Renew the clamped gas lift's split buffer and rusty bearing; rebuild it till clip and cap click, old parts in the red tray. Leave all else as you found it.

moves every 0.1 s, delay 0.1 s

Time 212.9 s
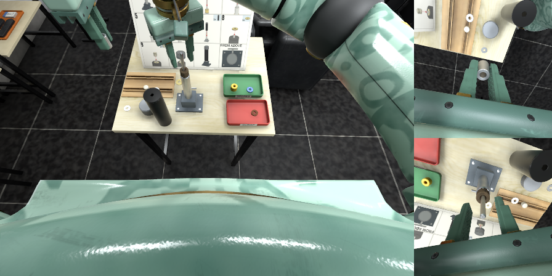C568 R482589340500600500412500453037e548545313 L440571340500600500496500400017e386538297 E500569

R501524499
R501514499
hold
hold
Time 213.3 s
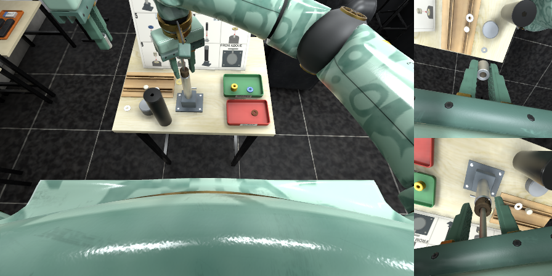C568 R482596340500600500412500453037e548550312 L440571340500600500496500400017e386538297 E500569

R500500500
R500500500
R500500499500500500483
R500499499
hold
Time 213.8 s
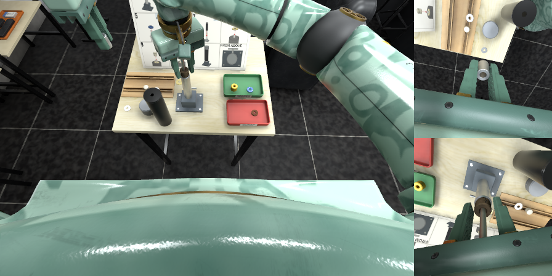C568 R482596340500600500411500453024e548550312 L440571340500600500496500400017e386538297 E500569

hold
R500497500
R500488500
R500477499
R500466499
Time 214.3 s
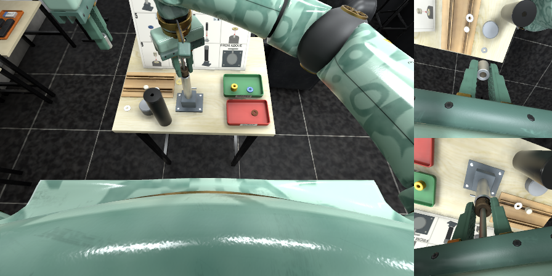C568 R482593340500600500412500453024e548547312 L440571340500600500496500400017e386538297 E500569

R500459500
R500456500
R502459500e499473501
R509470498
